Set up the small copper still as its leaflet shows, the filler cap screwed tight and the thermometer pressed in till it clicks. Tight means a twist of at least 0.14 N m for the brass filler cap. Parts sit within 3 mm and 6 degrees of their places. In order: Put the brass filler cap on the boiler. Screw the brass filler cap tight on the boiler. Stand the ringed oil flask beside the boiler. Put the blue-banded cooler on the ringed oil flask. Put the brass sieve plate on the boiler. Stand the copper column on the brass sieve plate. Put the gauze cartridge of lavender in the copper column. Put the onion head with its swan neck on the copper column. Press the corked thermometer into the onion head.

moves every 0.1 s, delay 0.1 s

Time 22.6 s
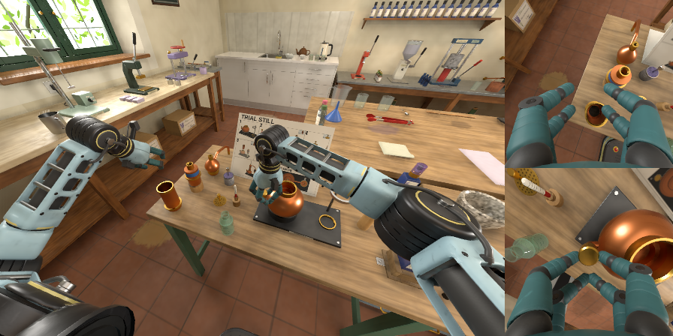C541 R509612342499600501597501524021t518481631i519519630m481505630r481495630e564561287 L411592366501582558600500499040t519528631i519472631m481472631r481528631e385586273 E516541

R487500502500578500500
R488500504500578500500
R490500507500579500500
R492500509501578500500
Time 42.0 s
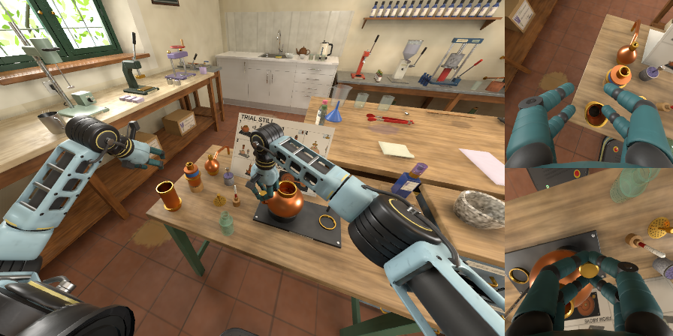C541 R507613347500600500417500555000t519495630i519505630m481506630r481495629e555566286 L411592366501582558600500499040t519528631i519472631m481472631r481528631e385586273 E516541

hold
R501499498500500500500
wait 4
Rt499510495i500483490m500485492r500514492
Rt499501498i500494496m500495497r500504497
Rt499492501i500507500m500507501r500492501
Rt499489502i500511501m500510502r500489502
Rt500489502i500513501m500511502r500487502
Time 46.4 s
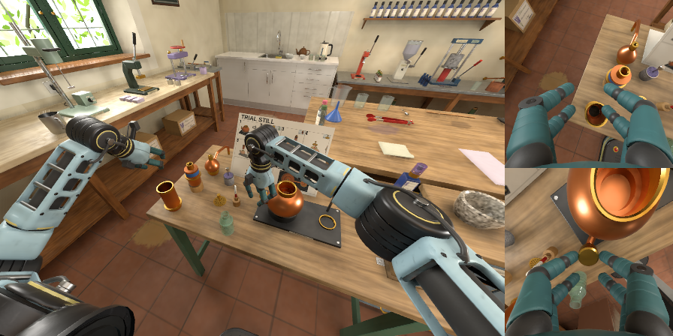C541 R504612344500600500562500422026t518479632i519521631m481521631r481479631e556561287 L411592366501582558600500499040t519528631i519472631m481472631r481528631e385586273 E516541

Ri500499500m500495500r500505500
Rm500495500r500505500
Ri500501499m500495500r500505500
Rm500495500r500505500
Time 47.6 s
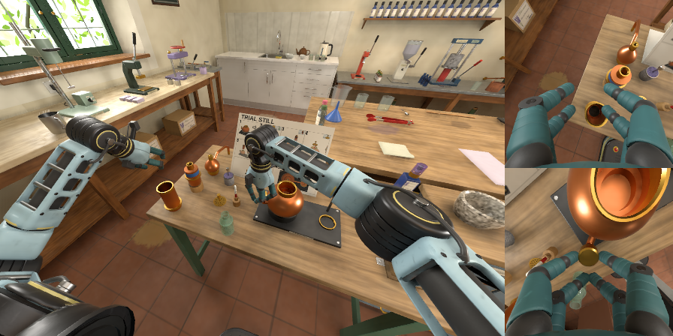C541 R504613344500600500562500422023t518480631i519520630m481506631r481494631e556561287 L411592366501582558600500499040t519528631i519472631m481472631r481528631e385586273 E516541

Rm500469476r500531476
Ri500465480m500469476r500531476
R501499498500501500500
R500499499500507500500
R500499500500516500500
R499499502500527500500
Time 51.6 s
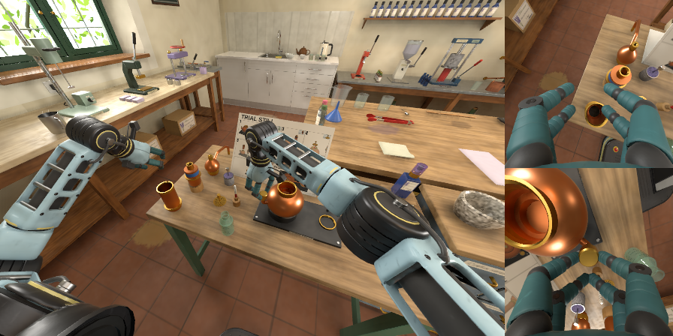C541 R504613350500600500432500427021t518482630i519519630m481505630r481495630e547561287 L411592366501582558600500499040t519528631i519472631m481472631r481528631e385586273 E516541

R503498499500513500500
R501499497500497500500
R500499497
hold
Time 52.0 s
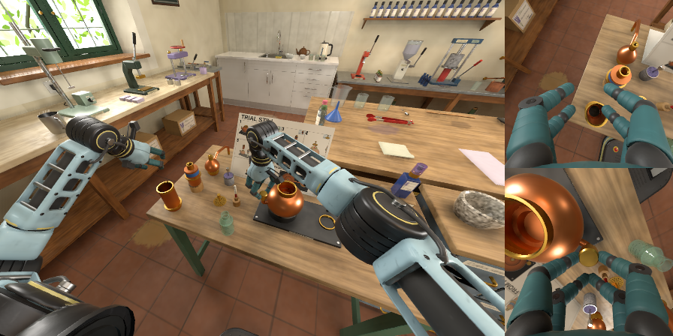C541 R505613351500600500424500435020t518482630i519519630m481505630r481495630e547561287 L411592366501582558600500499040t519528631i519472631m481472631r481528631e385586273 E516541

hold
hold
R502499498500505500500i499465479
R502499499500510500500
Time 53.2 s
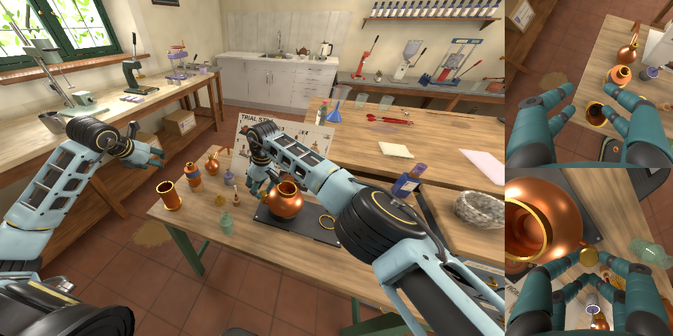C541 R505613351500600499420500440020t518482630i519519630m481505630r481495630e546561287 L411592366501582558600500499040t519528631i519472631m481472631r481528631e385586273 E516541

Rt501517493i499474487m500477485r500523485
Rt500505499i500492498m500493497r500507497
Rt500499500i500501500m500501500r500499500
Rt500497500i500503500m500503500r500497500
Rt500495500i500505500m500506500r500494500
Rt500489500i500510500m500518500r500482500
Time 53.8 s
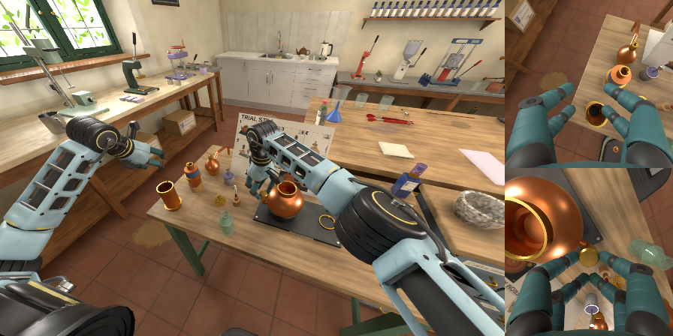C541 R505613351500600499421500439026t518479631i519521631m481508631r481493631e546561287 L411592366501582558600500499040t519528631i519472631m481472631r481528631e385586273 E516541

Rt500491500
Rt500498500i500503500r500486500
Ri500498500m500507500r500493500
hold
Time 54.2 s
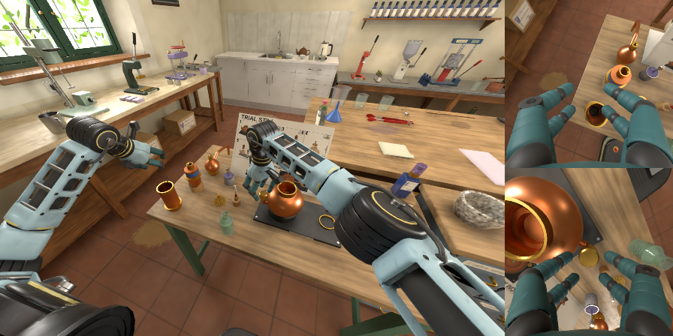C541 R505613351500600499421500439040t518472631i519528631m481524631r481476631e546561287 L411592366501582558600500499040t519528631i519472631m481472631r481528631e385586273 E516541

hold
hold
R501491498
R501481498t500498500i500503500m500504500r500496500
R501469498
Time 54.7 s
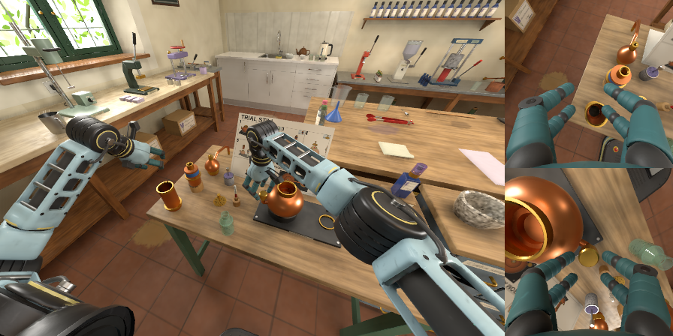C541 R505613351500600499421500439036t518473631i519526631m481525631r481475631e546561287 L411592366501582558600500499040t519528631i519472631m481472631r481528631e385586273 E516541

R501459498
R501451498
R501445497
R501448497
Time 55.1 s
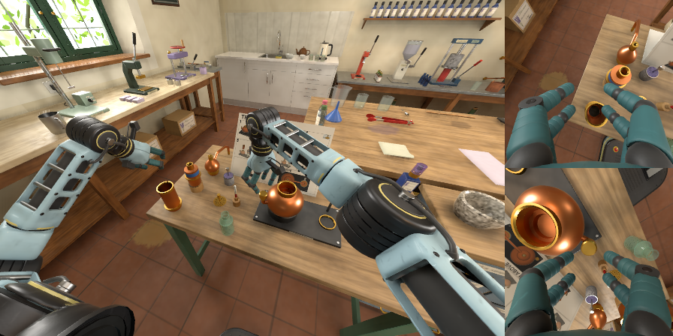C541 R505602351500600499421500439040t518472631i519528631m481529631r481471631e546555287 L411592366501582558600500499040t519528631i519472631m481472631r481528631e385586273 E516541

R501457497
R501472497
hold
hold
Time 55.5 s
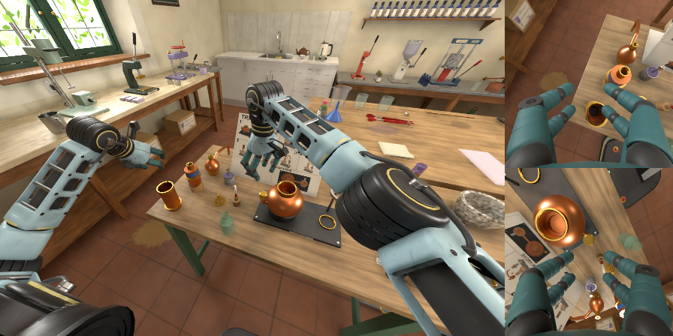C541 R505588351500600499421500439041t518472631i519529631m481529631r481471631e542547286 L411592366501582558600500499040t519528631i519472631m481472631r481528631e385586273 E516541

hold
hold
hold
R501499498501499500500
R501498500502495501500
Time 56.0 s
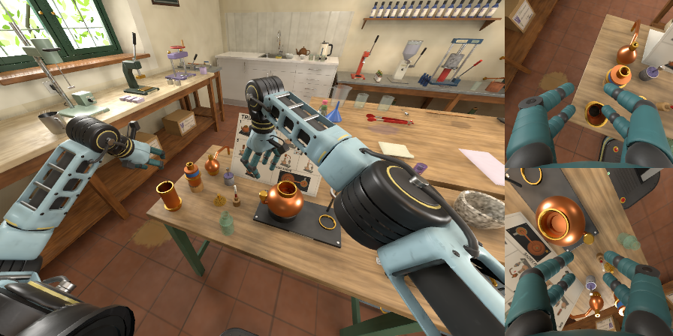C541 R505586351500600499421500439041t518472631i519529631m481529631r481471631e541546285 L411592366501582558600500499040t519528631i519472631m481472631r481528631e385586273 E516541

R500496505505488502500
R499494510510478503500
R497491516515467503500
R496488520520455503500
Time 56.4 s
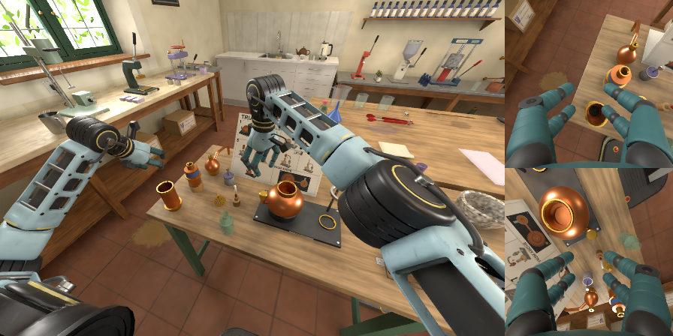C541 R504585353498600505430502429041t518471631i519529631m481529631r481471631e543546286 L411592366501582558600500499040t519528631i519472631m481472631r481528631e385586273 E516541

R494484522525445502500
R491480520530436499500
R489477516535429496500
R486474509540423492500
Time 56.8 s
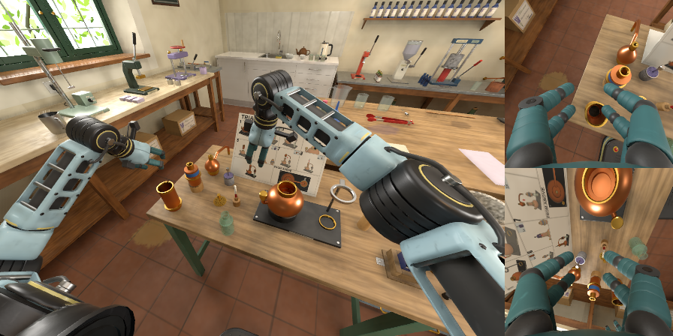C541 R502580361487596527480524405041t518471631i519529631m481529631r481471631e552547287 L411592366501582558600500499040t519528631i519472631m481472631r481528631e385586273 E516541

R484472500544420487500e553505495
R482471489549419483500e553505493
R481472476552421481500e555505489
R480474464554424479500e555507485
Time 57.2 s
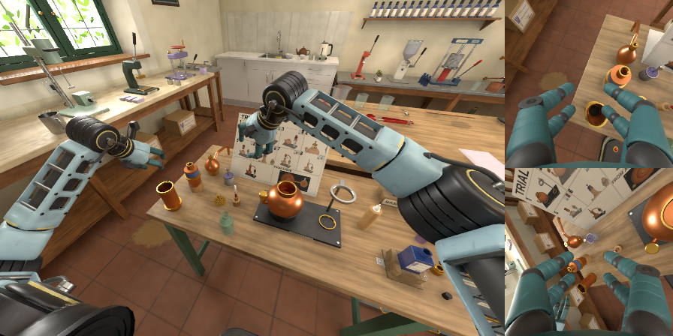C541 R496572362466580549556559442041t518471631i519529631m481529631r481471631e568548286 L411592366501582558600500499040t519528631i519472631m481472631r481528631e385586273 E516541

R481477453555429479500e552509483
R482480445555435479500e548508481
R483483440552441481500e542508481
R485486439549449484500e537507481
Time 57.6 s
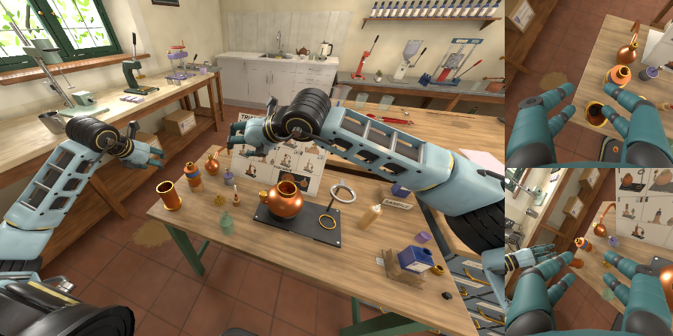C541 R489564349442559556581550531041t518471631i519529631m481529631r481471631e584550282 L411592366501582558600500499040t519528631i519472631m481472631r481528631e385586273 E516541

R488488441543457487500
R491491448537465490500
R494494457528473493500
R496496469519482495500
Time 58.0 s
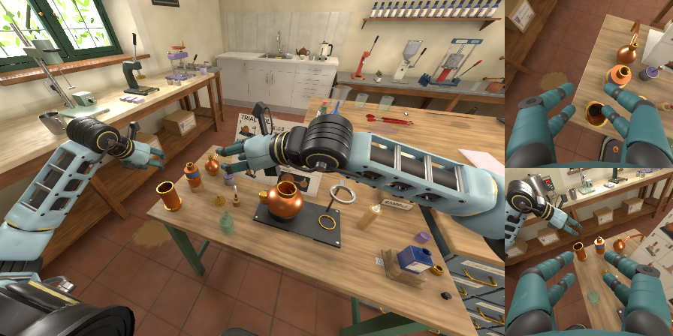C541 R485561333426545550560513579041t518471631i519529631m481529631r481471631e594552276 L411593366501582558600500499040t519528631i519472631m481472631r481528631e385586273 E516541

R498498481511490498500
R500499490505495499500
hold
hold
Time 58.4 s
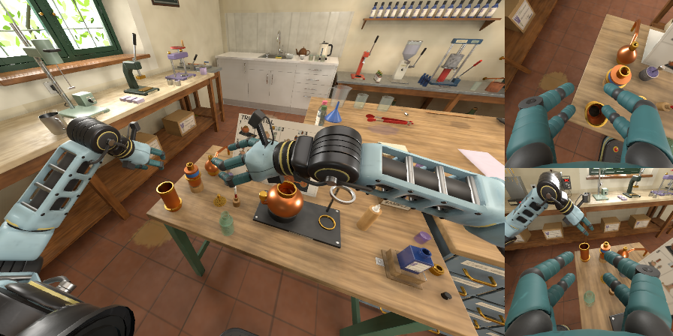C541 R484560327421541546551500586041t518471631i519529631m481529631r481471631e597553274 L411593366501582558600500499040t519528631i519472631m481472631r481528631e385586273 E516541

hold
R500499499
R500500499
R500506499
R501516499
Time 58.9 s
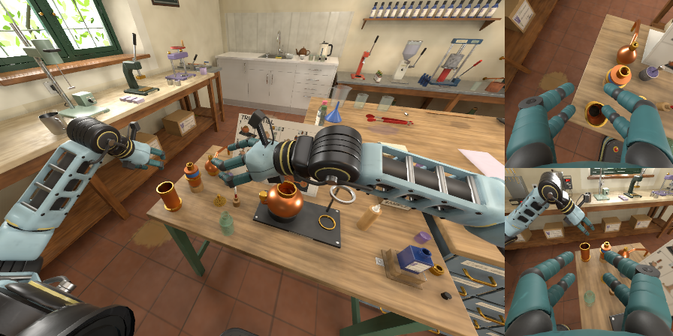C541 R484560327421541546550500587041t518471631i519529631m481529631r481471631e598553274 L411593366501582558600500499040t519528631i519472631m481472631r481528631e385586273 E516541

R501531498
R501545498
R501557498
R500563499e502535495
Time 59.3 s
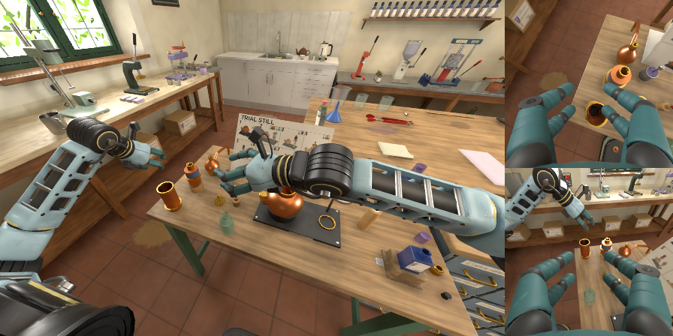C541 R484569327421541546550500587041t518471631i519529631m481529631r481471631e598557274 L411593366501582558600500499040t519528631i519472631m481472631r481528631e385586273 E516541

R500567499e501536494
R500568499
R501568498
R501566498
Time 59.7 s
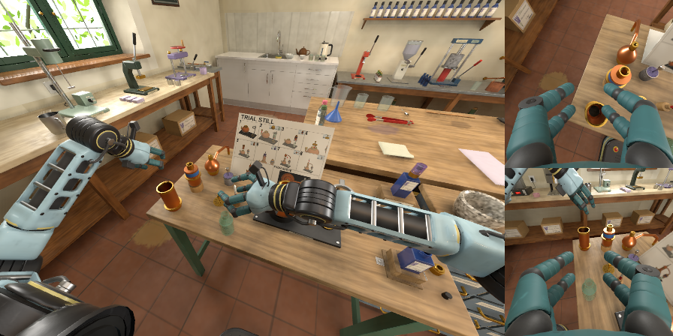C541 R484589327421541546550500587041t518471631i519529631m481529631r481471631e598568272 L411592366501582558600500499040t519528631i519472631m481472631r481528631e385586273 E516541

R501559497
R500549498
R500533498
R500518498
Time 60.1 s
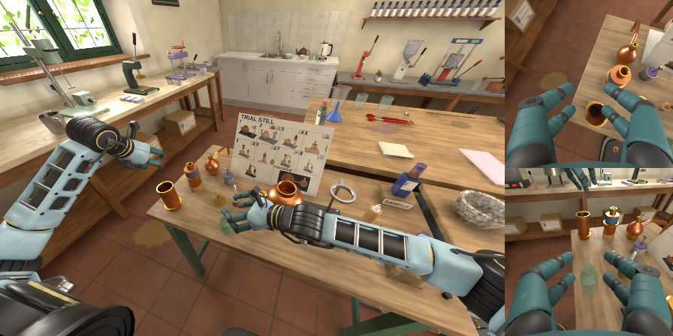C541 R484607327421541546550500587041t518471631i519529631m481529631r481471631e597579269 L411592366501582558600500499040t519528631i519472631m481472631r481528631e385586273 E516541

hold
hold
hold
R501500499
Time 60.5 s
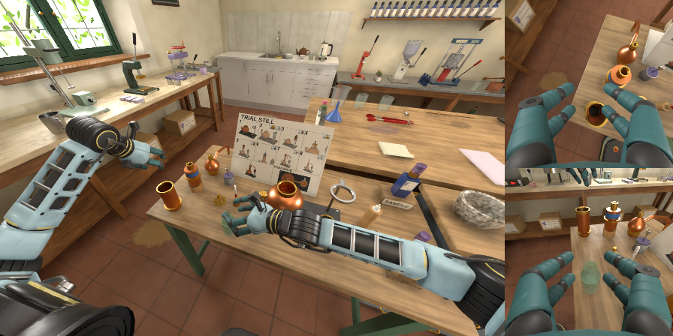C541 R484610327421541546550500587041t518471631i519529631m481529631r481471631e596582268 L411592366501582558600500499040t519528631i519472631m481472631r481528631e385586273 E516541

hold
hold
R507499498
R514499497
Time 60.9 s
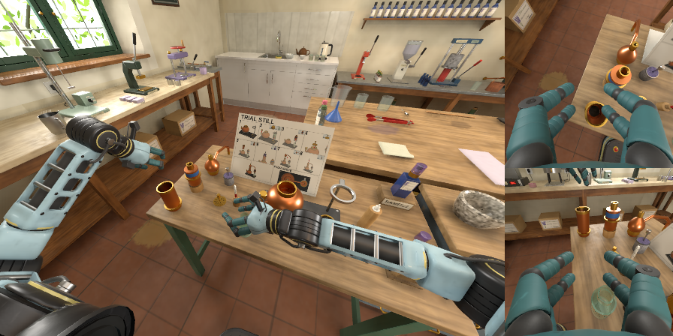C541 R484611327421541546550500587041t518471631i519529631m481529631r481471631e596582268 L411592366501582558600500499040t519528631i519472631m481472631r481528631e385586273 E516541

R521500497501500501500
R524500497
R518500497
hold
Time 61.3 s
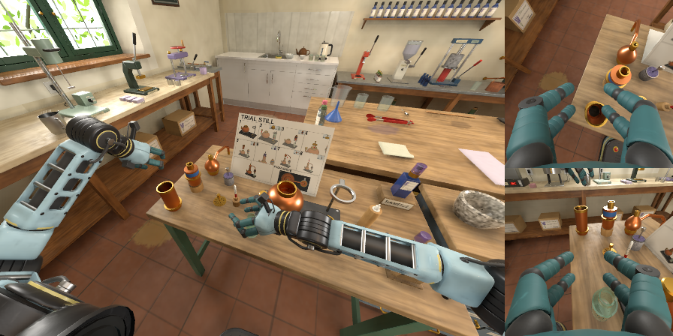C541 R490611326421540546550500587041t518471631i519529631m481529631r481471631e600580266 L411592366501582558600500499040t519528631i519472631m481472631r481528631e385586273 E516541

R504500498
hold
hold
hold
hold
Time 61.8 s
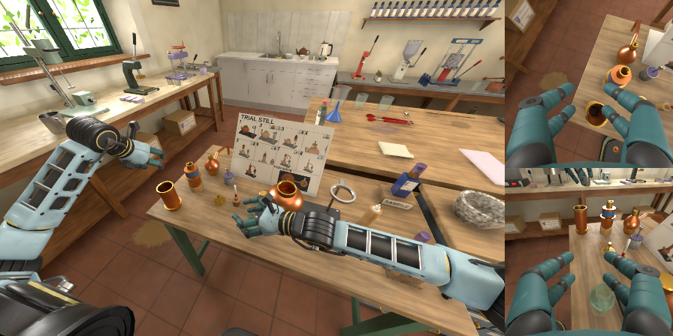C541 R491611326421540546550500587041t518471631i519529631m481529631r481471631e602579264 L411592366501582558600500499040t519528631i519472631m481472631r481528631e385586273 E516541

R501499499
R504499498500501500500
R510499496500503500500
R519499494500507500500
R529499491500510500500
R534499491500512499500
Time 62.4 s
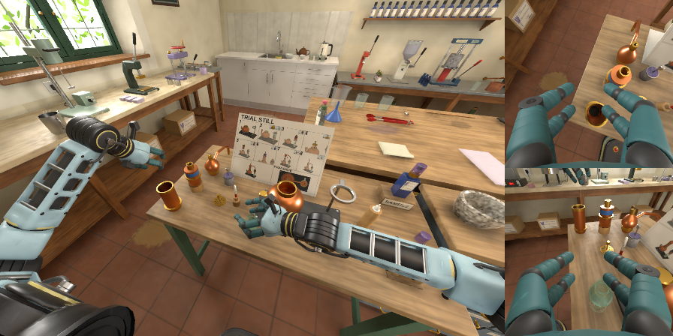C541 R494611325422540548552500585041t518471631i519529631m481529631r481471631e604580262 L411592366501582558600500499040t519528631i519472631m481472631r481528631e385586273 E516541

R533499491500512499500
R526500493500510499500e512506477
R516500495
R508500497500503500500
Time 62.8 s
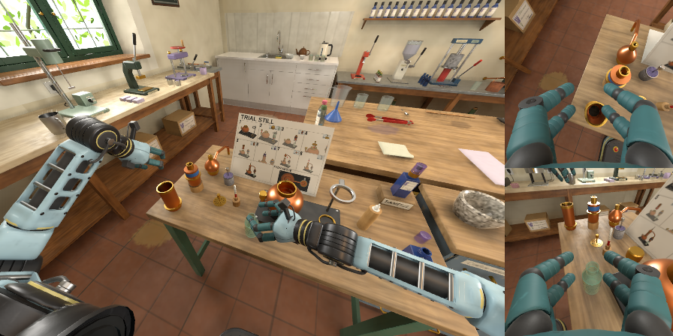C541 R503611323429541557562500578041t518471631i519529631m481529631r481471631e608584253 L411592366501582558600500499040t519528631i519472631m481472631r481528631e385586273 E516541

hold
hold
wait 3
R500500500
hold
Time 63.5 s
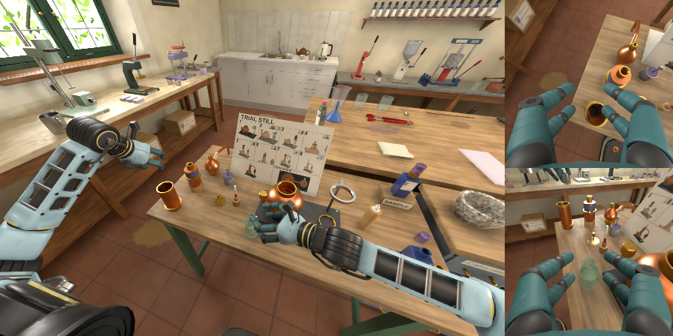C541 R505611323430541559564500577041t518471631i519529631m481529631r481471631e609584251 L411592366501582558600500499040t519528631i519472631m481472631r481528631e385586273 E516541

hold
hold
hold
R496505502
R491511506
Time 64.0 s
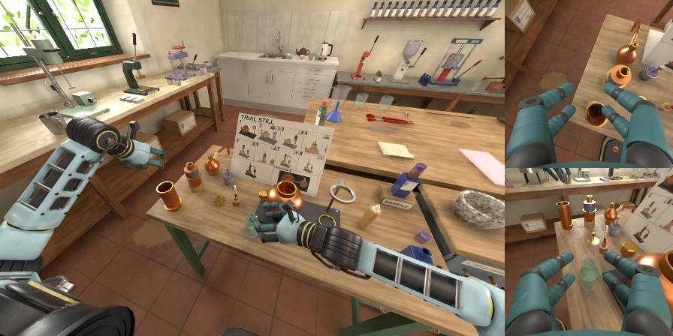C541 R505611323430541559564500577041t518471631i519529631m481529631r481471631e609584252 L411592366501582558600500499040t519528631i519472631m481472631r481528631e385586273 E516541

R485517511
R482520514t500504500i500496500m500496500r500504500
R481519515
R483516514t500504500i500496500m500495500r500504500
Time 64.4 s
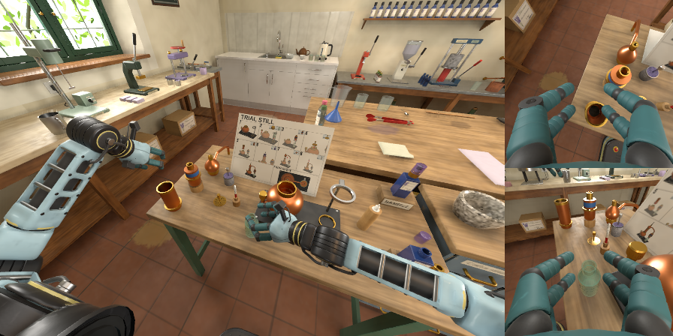C541 R501616327430541558564500577038t518473631i519528631m481528631r481472631e605588254 L411592366501582558600500499040t519528631i519472631m481472631r481528631e385586273 E516541

R488510509t500504500i500496500m500496500r500504500
Rt500504500i500496500m500496500r500504500
R498501501t500504500i500496500m500496500r500504500
Rt500504500i500496500m500496500r500504500
